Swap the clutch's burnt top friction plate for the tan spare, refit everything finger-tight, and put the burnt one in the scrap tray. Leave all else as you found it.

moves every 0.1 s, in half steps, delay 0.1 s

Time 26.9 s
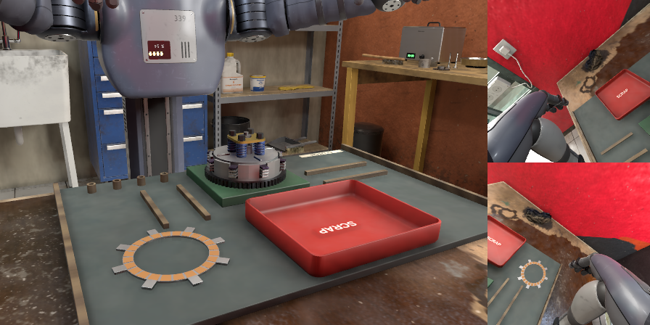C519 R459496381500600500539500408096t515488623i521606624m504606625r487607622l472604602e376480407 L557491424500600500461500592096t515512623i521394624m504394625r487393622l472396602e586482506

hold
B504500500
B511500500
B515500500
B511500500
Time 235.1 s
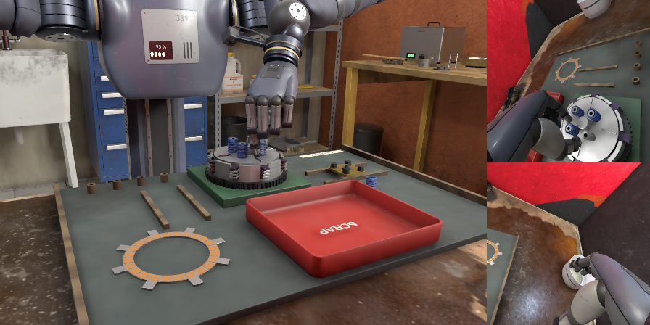C519 R416496376500600500501500400096t515488623i521606624m504606625r487607622l472604602e348487420 L510550414500600500532500595015t515474625i515432626m506457574r490460566l479461560e580476483

Lt500495500i501507500
Lt500495500i501509499
Lt500500499i501509499
Lt500499499i500504499
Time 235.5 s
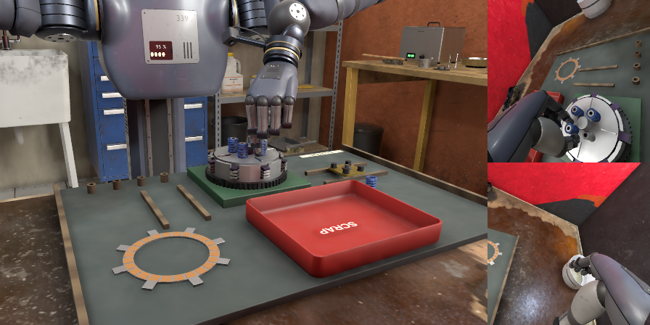C519 R417496376500600500501500400096t515488623i521606624m504606625r487607622l472604602e348487420 L510550414500600500532500595006t515469625i516439626m506457574r490460566l479461560e580476483

Lt501494498i501505498m500500499r500500499l500500499
Lt501488497i501508497m500500497r500500497l501500497
hold
Lt500490498m500500497r500500497
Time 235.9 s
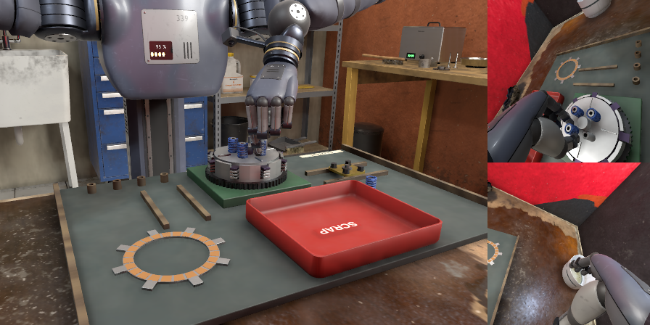C519 R417496376500600500501500400096t515488623i521606624m504606625r487607622l472604602e348487420 L510550414500600500532500595005t515469624i516441626m506456573r490460565l479461558e580476483

Lm500500497r500500497l501500497
Lt501492498m500500497
Li501509497m500500497r500500497
L500496500t501491498m500500497r500500497l500500498
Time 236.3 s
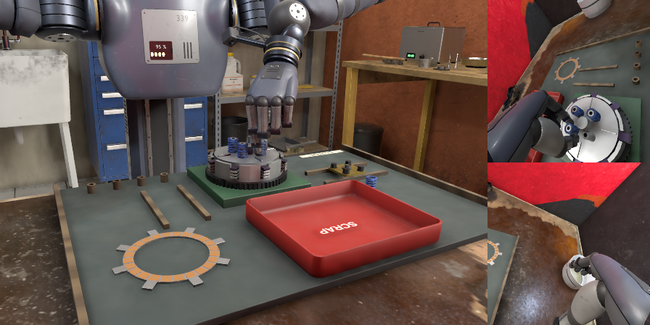C519 R417496376500600500501500400096t515488623i521606624m504606625r487607622l472604602e348487420 L510550414500600500532500595005t515468624i516441626m506456569r490460561l479461555e580476483

L500474500
L500448500m500500497r500499497l500499498
L503436501e494460519
L506434500m500500497l500499499
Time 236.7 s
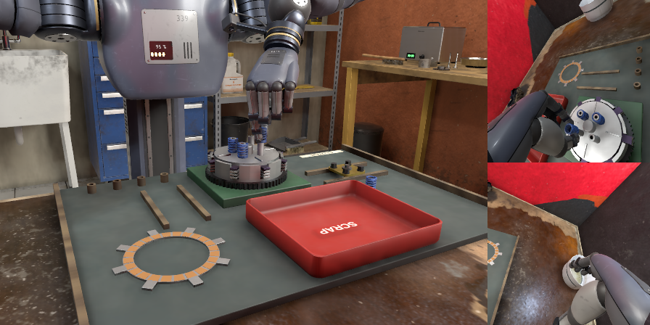C519 R417496376500600500501500400096t515488623i521606624m504606625r487607622l472604602e348487420 L510542414500600500532500595005t515469625i516441626m507456566r490460558l479461553e579473485

L523436493
L544448487m500499498r500499499l500499499
L570480482
L591510476
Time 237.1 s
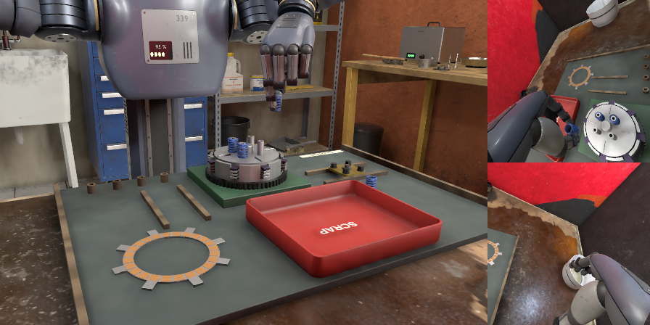C519 R416496376500600500501500400096t515488623i521606624m504606625r487607622l472604602e348487420 L517530412500600500532500595005t515469625i516441626m507455564r490459557l479459552e580467491

L599528473m500500499r499499499l500499499
L599534473e520534524
L600534475e513526518
L599534473
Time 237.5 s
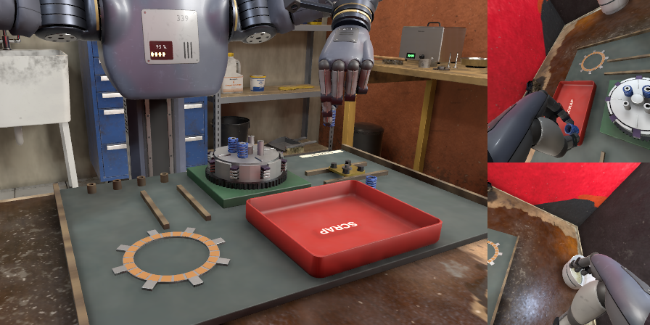C519 R417496376500600500501500400096t515488623i521606624m504606625r487607622l472604602e348487420 L539536406500600500532500595006t515469625i516441626m507455563r490458556l478458551e586475498

L593538475
L585540476
L566548481
L545552489
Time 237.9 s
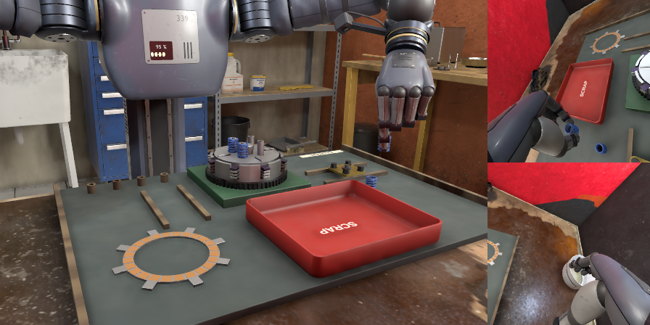C519 R417496376500600500501500400096t515488623i521606624m504606625r487607622l472604602e348487420 L558545401499600500532500595006t515469625i516441626m507455563r490458556l478458551e588482499

L524550495
L512546498
L506542498e498510490
L502538499
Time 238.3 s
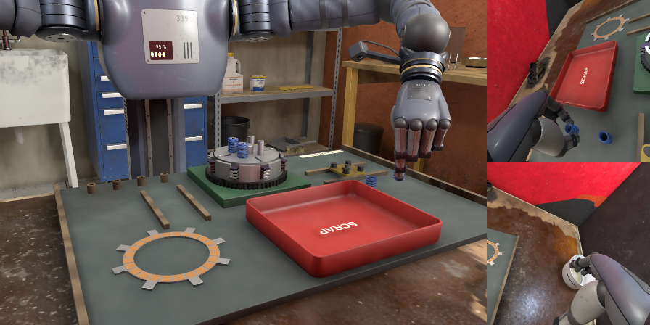C519 R417496376500600500501500400096t515488623i521606624m504606625r487607622l472604602e348487420 L564556400500600500532500595006t515469625i516441626m507455563r490458556l478458551e588488498

L500534500
L498534501
L498520501
hold
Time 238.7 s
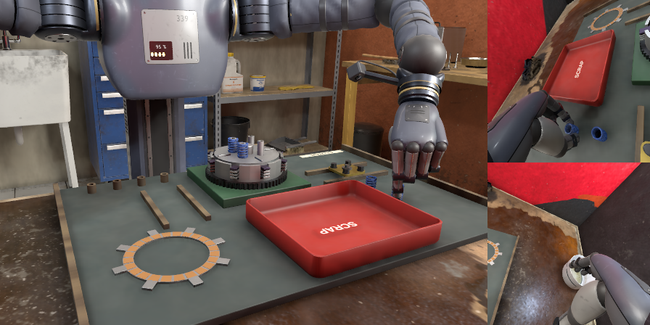C519 R417496376500600500501500400096t515488623i521606624m504606625r487607622l472604602e348487420 L563563400500600500532500595006t515469625i516441626m507455563r490458556l478458551e588491496

hold
L500500500t501493498i501506498r500499500
Lt500498499i500502499r500499500
Lt500501500i500499500r500501500
Lt500502500i500498500r500501500
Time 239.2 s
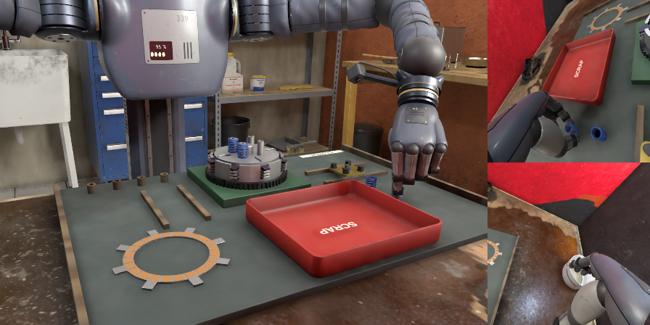C519 R417496376500600500501500400096t515488623i521606624m504606625r487607622l472604602e348487420 L563564400500600500532500595006t515469624i516441626m507455563r490457556l478458551e588491496

Lt500503500i500497500
Lt500504500i499496500
Lt500505500i499494500m500501505r500500503l501502502
Lt500503500m500501504r500501503l500502505
Lt500501500i500497500m500501508r500501507l500501504
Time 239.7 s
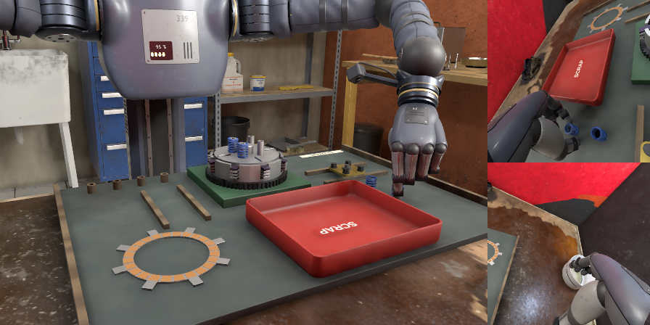C519 R417496376500600500501500400096t515488623i521606624m504606625r487607622l472604602e348487420 L563564400500600500532500595014t515474624i515434626m507456565r490458557l478459551e588491496

Ll500501506
L500494500
L500468500m499499503r500501503l501501504
L498438501m499500502r500500502
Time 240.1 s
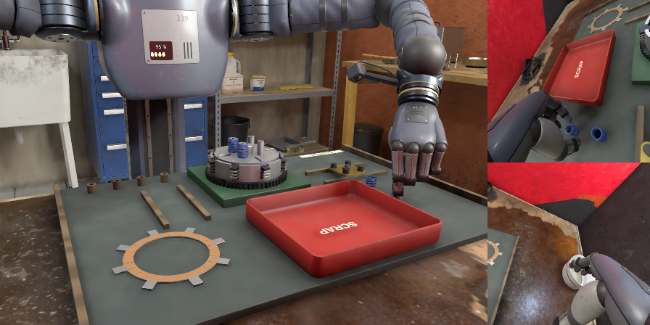C519 R417496376500600500501500400096t515488623i521606624m504606625r487607622l472604602e348487420 L563563400500600500532500595015t515475624i515432626m507457571r490459563l478461558e588491496

L489420504m500500502r500500502e499462513
L473420508m500500502
L444438515
L417462523
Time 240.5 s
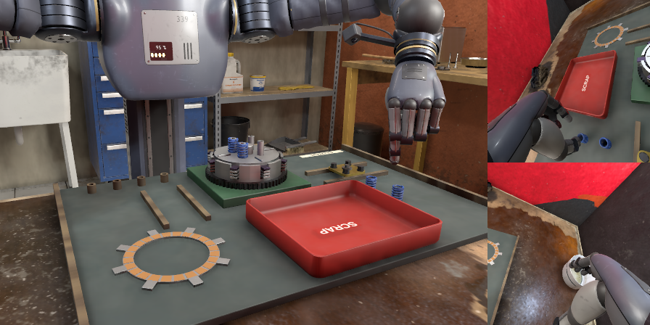C519 R417496376500600500501500400096t515488623i521606624m504606625r487607622l472604602e348487420 L559546401500600500532500595015t515475624i515432626m506457573r490460566l479461559e588484499

L404484528
L398496530
L396498529e487474477
L396498529e481470467
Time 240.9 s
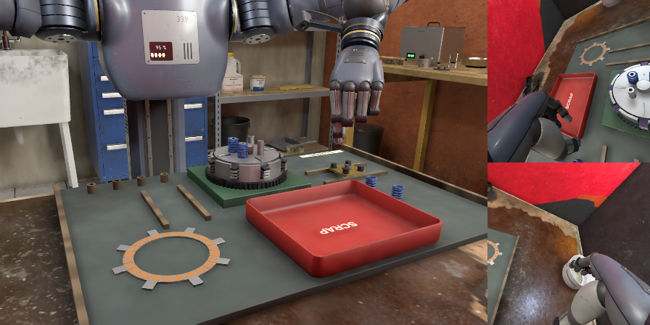C519 R417496376500600500501500400096t515488623i521606624m504606625r487607622l472604602e348487420 L538543407500600500532500595015t515475624i515432626m506457574r490460566l479461559e587479498

L396500529e475474458
L396500529e474478454
L396498529
L401500527
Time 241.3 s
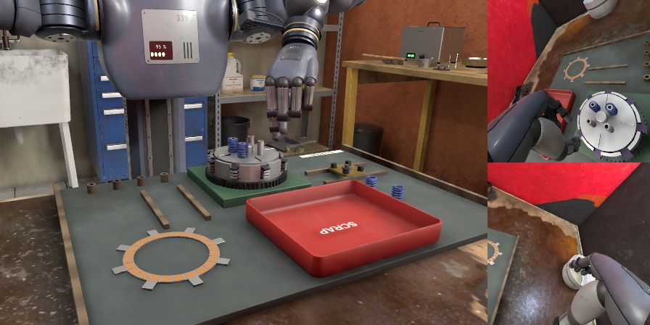C519 R417496376500600500501500400096t515488623i521606624m504606625r487607622l472604602e348487420 L514542414500600500532500595015t515475624i515432626m506457574r490460566l479461559e582473489

L421508522
L444512517
L471508509
hold
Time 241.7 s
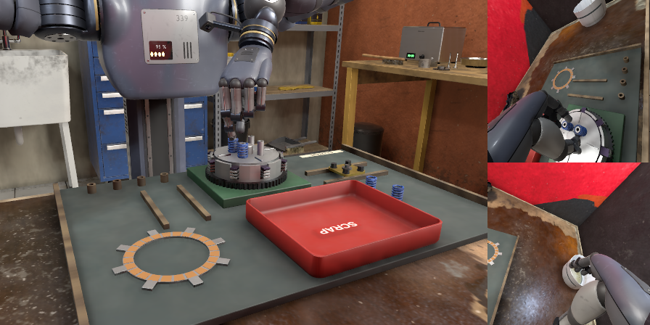C519 R416496376500600500501500400096t515488623i521606624m504606625r487607622l472604602e348487420 L500544418500600500532500595015t515475624i515432626m506457574r490460566l479461559e575471479

hold
hold
L500512500
L500524500e497508493
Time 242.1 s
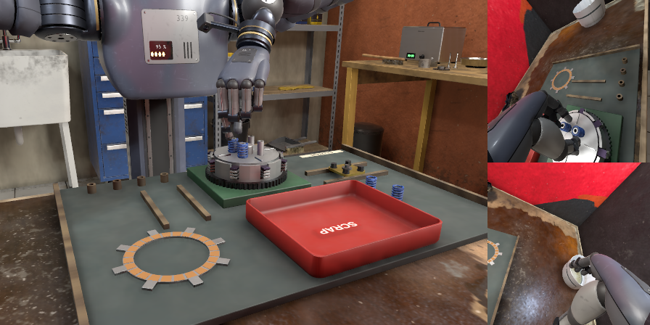C519 R417496376500600500501500400096t515488623i521606624m504606625r487607622l472604602e348487420 L498544418500600500532500595015t515475624i515432626m506457574r490460566l479461559e575472478

L500526500
L500524500
L501514502
hold
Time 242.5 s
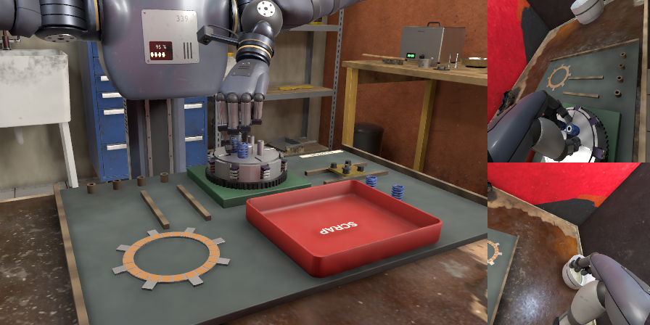C519 R417496376500600500501500400096t515488623i521606624m504606625r487607622l472604602e348487420 L498550418500600500532500595015t515475624i515432626m506457574r490460566l479461559e575474476

hold
Lt500495500i500505500
Li500506500
Lt500495500i500506500
Lt500495500i500506500
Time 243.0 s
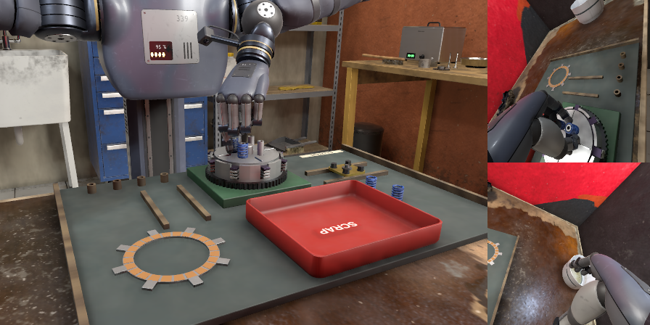C519 R417496376500600500501500400096t515488623i521606624m504606625r487607622l472604602e348487420 L498550418500600500532500595009t515471624i515437626m506456574r490460566l479461559e575474476

Lt500495500i501506500
L500500500t500498500
Lt501496498i501505498
Lt501491497i501509496m500500497r500500497l500499498
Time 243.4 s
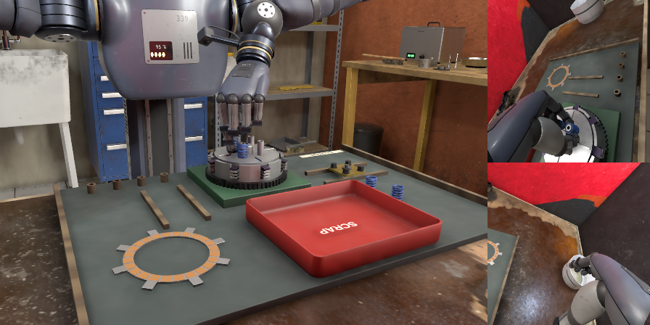C519 R417496376500600500501500400096t515488623i521606624m504606625r487607622l472604602e348487420 L498550418500600500532500595006t515469625i516440626m506456574r490460566l479461559e575475476

Ll501500497
Lt501490497i501509497m500500497r500500497
Lm500500497r500500497l501499497
Lm500500497l501500497
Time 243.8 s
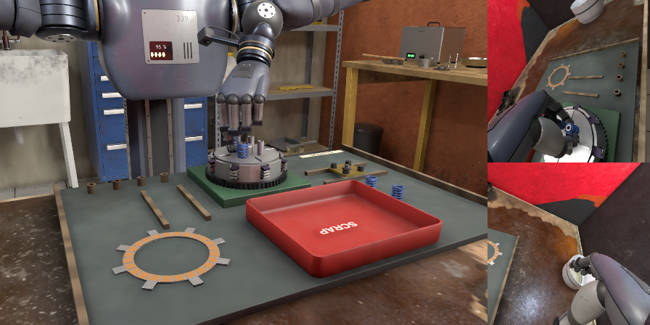C519 R417496376500600500501500400096t515488623i521606624m504606625r487607622l472604602e348487420 L499550418500600500532500595005t515468624i516441625m506456571r490460563l479461557e575475476

Lt501491498m500500497r500500497
L500496500m500500497r500499497l500500498
L500474500
L500450500m500500497r500499497l500499498
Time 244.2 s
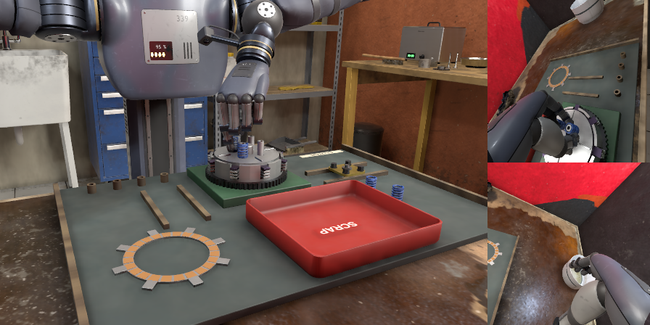C519 R417496376500600500501500400096t515488623i521606624m504606625r487607622l472604602e348487420 L498550418500600500532500595005t515468624i516440625m506456568r490460560l479461554e575474476

L500436500
L497434497m500500497r500499498
L484438485m500500497l500499499e481458501
L466448472
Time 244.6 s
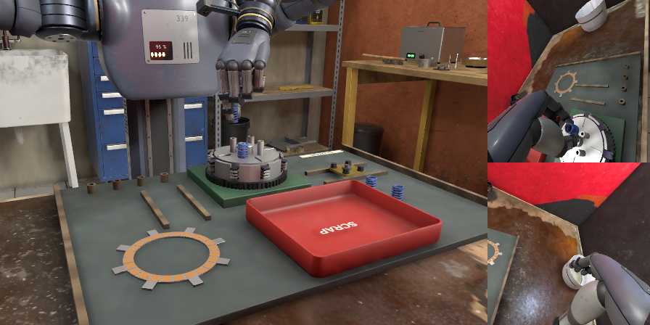C519 R417496376500600500501500400096t515488623i521606624m504606625r487607622l472604602e348487420 L498535417500600500532500595005t515468624i516440625m506456565r490458557l479460552e574468480

L444478455
L429510443m500499499r499499499l500499499
L425528437e427508421
L424534435e422512425
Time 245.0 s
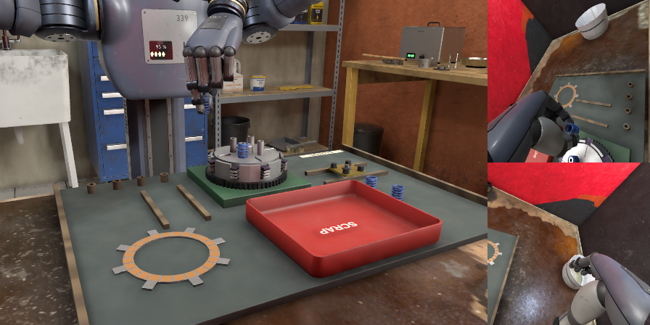C519 R417496376500600500501500400096t515488623i521606624m504606625r487607622l472604602e348487420 L485533407500600501532499595005t515468624i516440625m506455563r490458556l478458551e564463470

L423534437
L423536437
L429540442
L437544447e429534454
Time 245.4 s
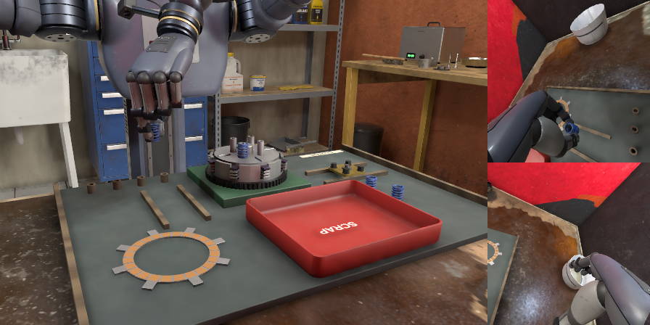C519 R417496376500600500501500400096t515488623i521606624m504606625r487607622l472604602e348487420 L468540393500600501532499595006t515468624i516440625m506455562r490457556l478458551e547468454

L455548459
L470552473e469548473
L484552485e490560480
L493548492e501562487
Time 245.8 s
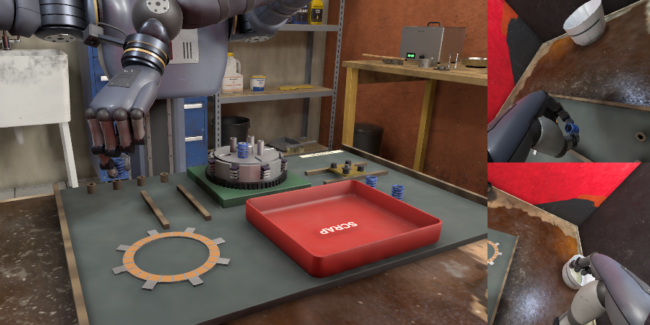C519 R416496376500600500501500400096t515488623i521606624m504606625r487607622l472604602e348487420 L458551385500600501532499595006t515468624i516440625m506455562r490457556l478458551e535477446

L497542497e505556492
L500536500e504544494
L501534502
L501532502e501532497
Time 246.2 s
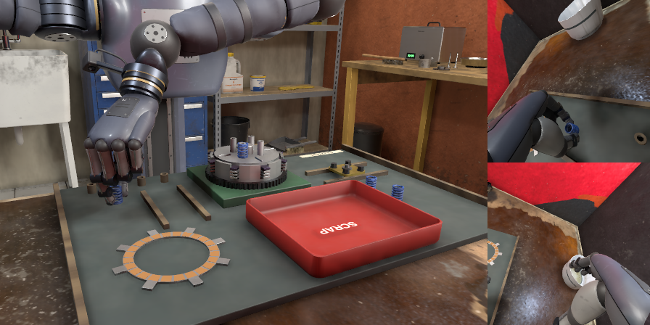C519 R417496376500600500501500400096t515488623i521606624m504606625r487607622l472604602e348486420 L458560384500600500532500595006t515468624i516440625m506455562r490457556l478458551e535489443

L500520500e502522499
Le500508500
Re502498499
hold
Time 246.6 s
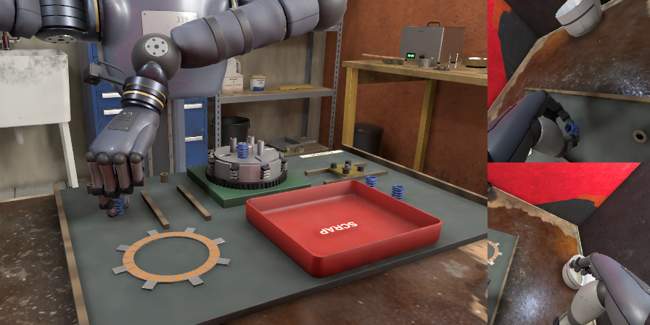C519 R417496376500600500501500400096t515488623i521606624m504606625r487607622l472604602e348487420 L458564384500600500532500595006t515468624i516440625m506455562r490457556l478458551e535493443

hold
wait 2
Lt501495499i501504499
Lt500499500i500501500
Lt500502500i500498500
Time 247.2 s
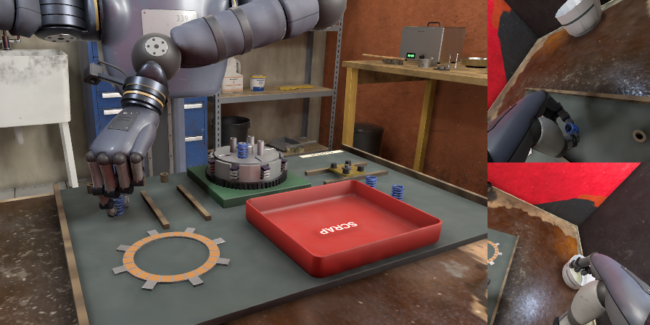C519 R417496376500600500501500400096t515488623i521606624m504606625r487607622l472604602e348487420 L458564384500600500532500595006t515468624i516440625m506455562r490457556l478458551e535493443

Lt500503500i500497500
Lt500504500i499496500
Lt500505500i499494500m500500502r500501502l500501501
Lt500503500m500503504r501503503l501502505
Lm500501506r500502506l500502504
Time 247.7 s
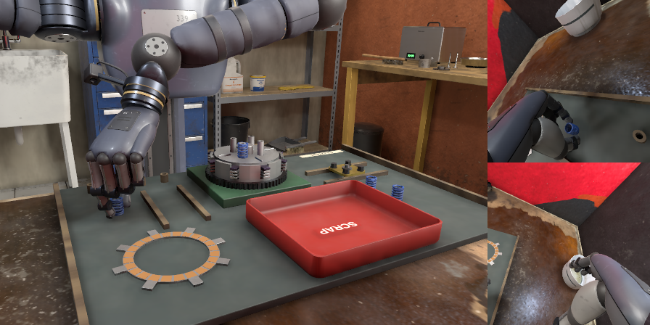C519 R417496376500600500501500400096t515488623i521606624m504606625r487607622l472604602e348487420 L458564384500600500532500595013t515473625i515435626m506455563r490457556l478458551e535493443

Lm500501508r500501504l501502504
Lr500500503l500501504
L500484500m500500505r500500502l501501504
L500456500r500500502
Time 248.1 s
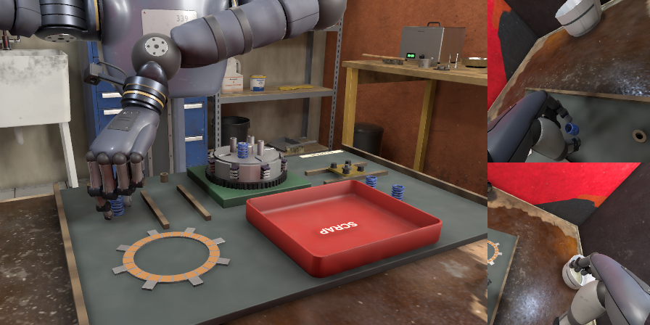C519 R417496376500600500501500400096t515488623i521606624m504606625r487607622l472604602e348487420 L458564384500600500532500595015t515474625i515432626m507457571r490460561l478461556e535493443

L506432504500504500500m500500502r500500502
L514420508500512500500r500500502l500500501
L532428518500530500500r500500502
L556448534502556499500r500500502
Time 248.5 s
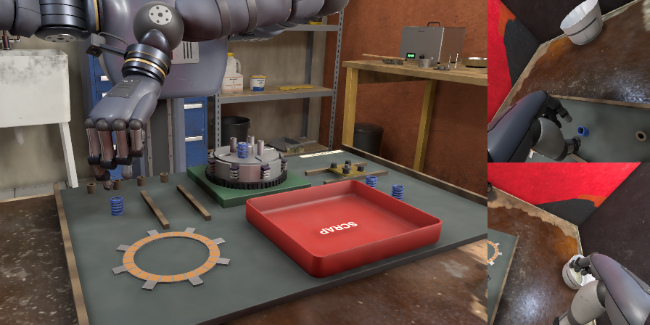C519 R416496376500600500501500400096t515488623i521606624m504606625r487607622l472604602e348487420 L459551385500600500536500593015t515474625i515432626m507457573r490460564l479461559e539486445

L571468541502572499500
L574486542501574502500
L572496543501574502500e571560541
L575500546500578500500e558586536
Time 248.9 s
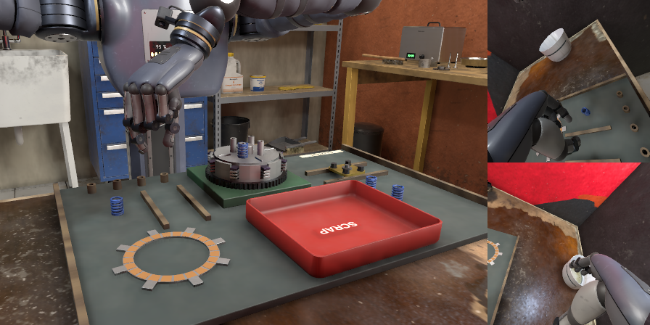C519 R417496376500600500501500400096t515488623i521606624m504606625r487607622l472604602e348487420 L473543393500600500575500566015t515474625i515432626m507457573r490460566l478461559e557487454

L581502549502584499500e540586532
L587504548502586499500e527558526
L586502551502588499500e518528519
L570506544502574499500e507518508
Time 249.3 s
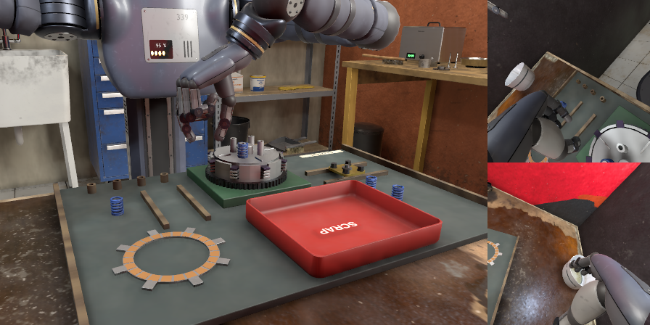C519 R417496376500600500501500400096t515488623i521606624m504606625r487607622l472604602e348486420 L490542404500600499599500511015t515474625i515432626m507457573r490460566l478461559e567503462

L552512529502554499500e505512507
L530514516504530499500
L511508507504512499500
hold
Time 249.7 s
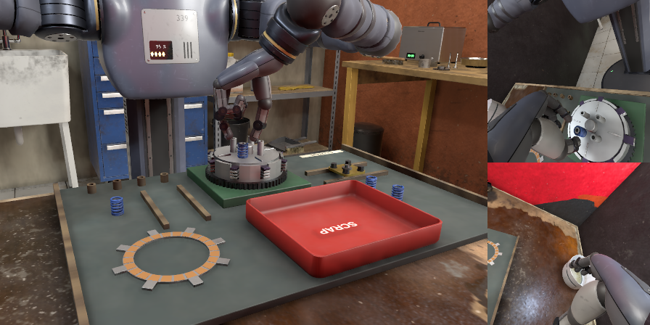C519 R417496376500600500501500400096t515488623i521606624m504606625r487607622l472604602e348487420 L502544411500600499595500470015t515474625i515432626m507457573r490460566l478461559e568505464

L498500501500500500500
hold
L500502500
L500520500
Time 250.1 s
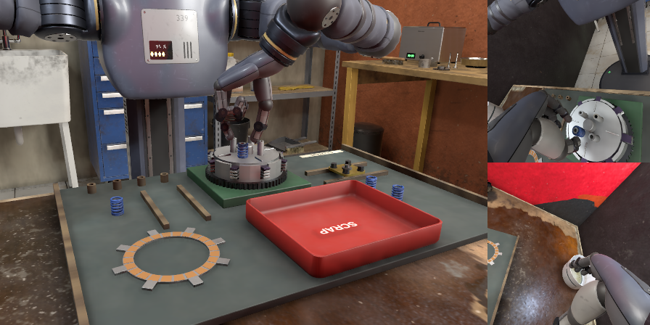C519 R417496376500600500501500400096t515488623i521606624m504606625r487607622l472604602e348487420 L502544411500600500595500468015t515474625i515432626m507457573r490460566l478461559e568506463

L500538500
L501532502
hold
L500502500
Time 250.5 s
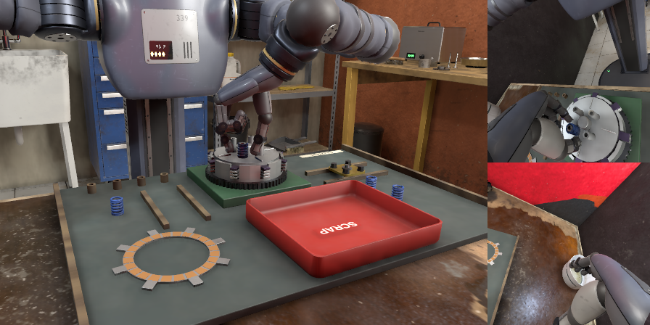C519 R417496376500600500501500400096t515488623i521606624m504606625r487607622l472604602e348487420 L502550411500600500595500468015t515474625i515432626m507457573r490460566l478461559e568509464

L500502500t500497500i500503500
Lt500494500i500506500
hold
Lt500495500i501507500
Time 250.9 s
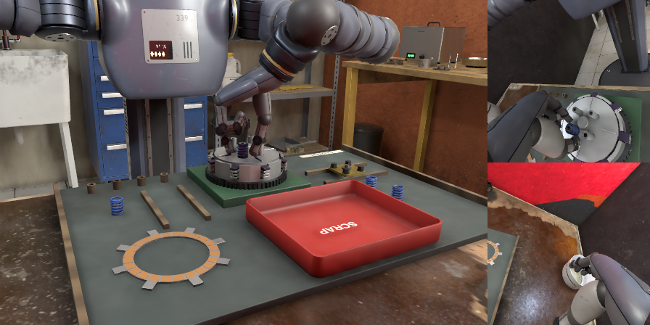C519 R416496376500600500501500400096t515488623i521606624m504606625r487607622l472604602e348487420 L502550411500600500595500468012t515472625i515434626m507457573r490460566l478461559e568509464

Lt500495500i501507500
Lt500495500i500504500
Lt501496498i501504498
Lt501492497i501508497m500500498r500500498l501499498
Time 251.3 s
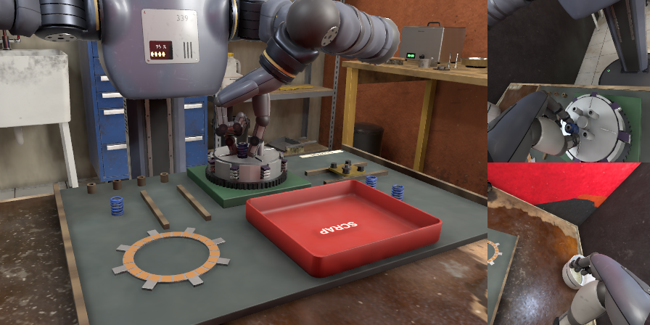C519 R417496376500600500501500400096t515488623i521606624m504606625r487607622l472604602e348487420 L502550411500600500595500468005t515468625i515439626m507457574r490460566l478461559e568509464

Lt501492497i502509497m500500497r500500497
Lt501491497l501499497
Lt501491498i502509497m500500497r500500497
Li501509497m500500497r500500497l501500498
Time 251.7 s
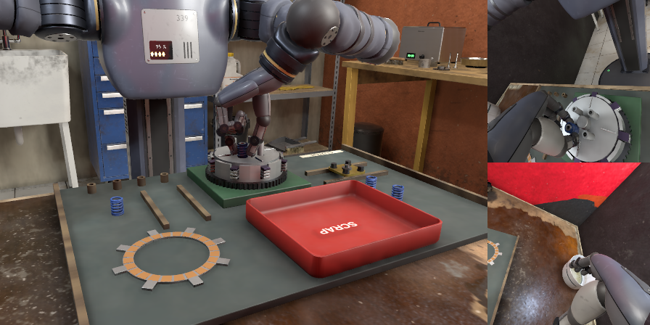C519 R417496376500600500501500400096t515488623i521606624m504606625r487607622l472604602e348487420 L502550411500600500595500468004t515467624i516440626m507457571r490460563l479460557e568509464

Lm500500497l500500498
L500498500m500500497r500500497l500500498
L500478500
L500452500m500500497r500499497l500499498
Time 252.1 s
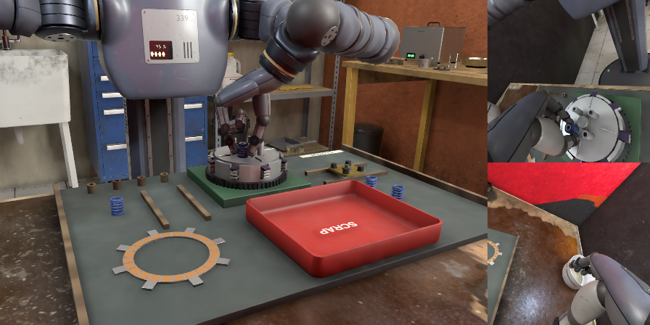C519 R417496376500600500501500400096t515488623i521606624m504606625r487607622l472604602e348487420 L502549411500600500595500468005t515468624i516440625m507456567r490460560l479460554e568509464

L498438501e500464496
L496434501m500500497r500499498l500499498
L481436496
L462442489
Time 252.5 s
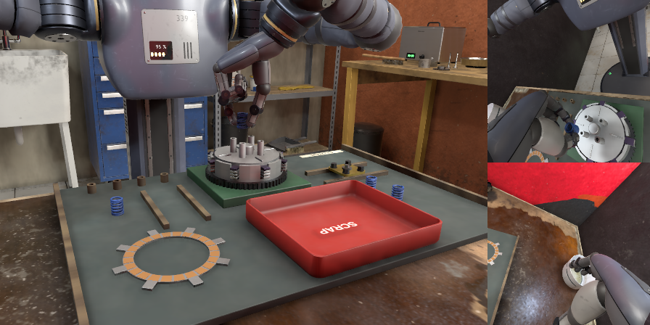C519 R417496376500600500501500400096t515488623i521606624m504606625r487607622l472604602e348487420 L501536411500600500595500468005t515468624i516440625m507456564r490459557l478459552e568502463

L435472482m500499499r499499499l500499499
L414506475e444492453
L404528472
L402532473r500498499
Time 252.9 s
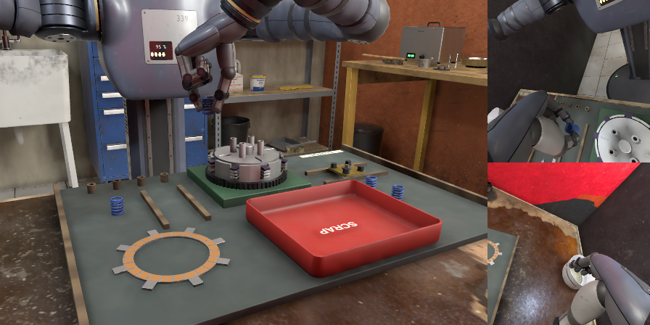C519 R417496376500600500501500400096t515488623i521606624m504606625r487607622l472604602e348487420 L486532406500600500595500468005t515468624i516440625m507455563r490458556l478458551e559498455

L403534475
L403534475e424510463
L407538475e423506467
L414542477e428500474
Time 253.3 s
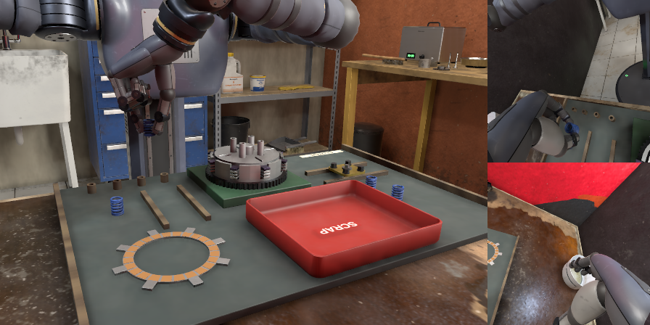C519 R417496376500600500501500400096t515488623i521606624m504606625r487607622l472604602e348486420 L464540400500600500595500468005t515468624i516440625m507455563r490457556l478458551e542501446

L433548483e442504482
L455550487e457514488
L476552492
L488548496
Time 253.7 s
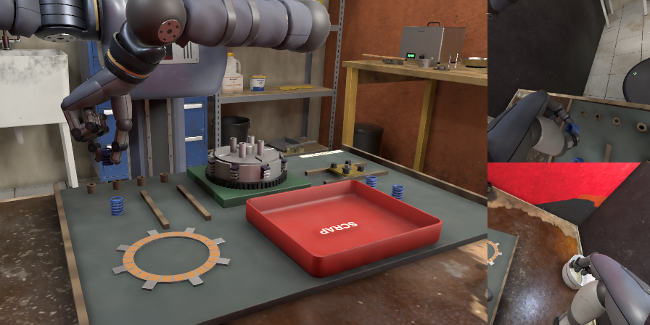C519 R416496376500600500501500400096t515488623i521606624m504606625r487607622l472604602e348487420 L451549397500600500595500468005t515468624i516440625m507455563r490457556l478458551e529502441

L495542498
L498538501
L501534502
L501532502
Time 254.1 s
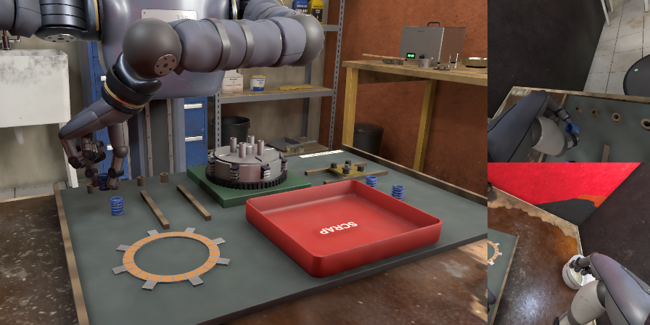C519 R416496376500600500501500400096t515488623i521606624m504606625r487607622l472604602e348487420 L450560397500600500595500468005t515468624i516440625m507455563r490457556l478458551e526508441

L502522499
hold
L500500500
hold
Lt501492498i501507498
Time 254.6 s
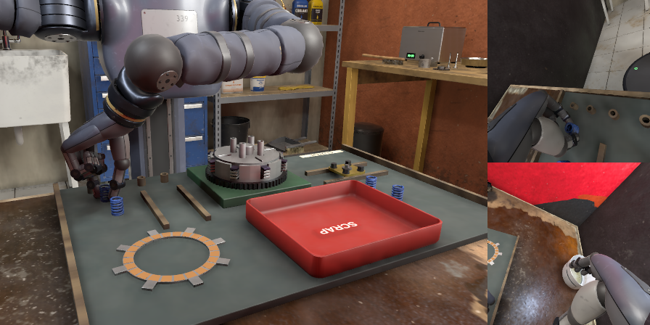C519 R417496376500600500501500400096t515488623i521606624m504606625r487607622l472604602e348487420 L450564396500600500595500468005t515468624i516440625m507455563r490457556l478458551e526511442

Lt500497499i500503499
Lt500501500i500499500
Lt500502500i500498500
Lt500503500i500497500
Lt500504500i500496500
